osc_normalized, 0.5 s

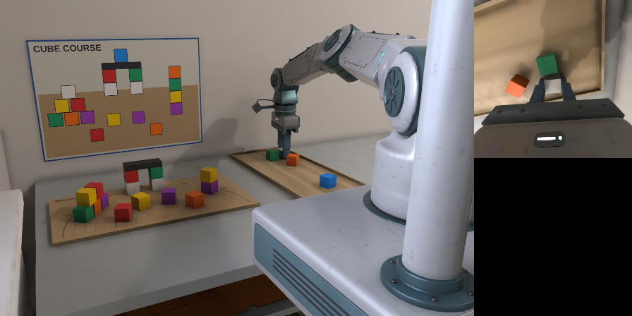R 749 -196 25, 0 0 -100, 98 -18 0, 29. Base. Camera -318 469 382, 87 -41 -29, -43 -90 -1

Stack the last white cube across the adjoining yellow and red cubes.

[-0.010, 0.039, 0.378, -0.002, -0.002, -0.020, 1.00, 0.000, 0.000, 0.000]
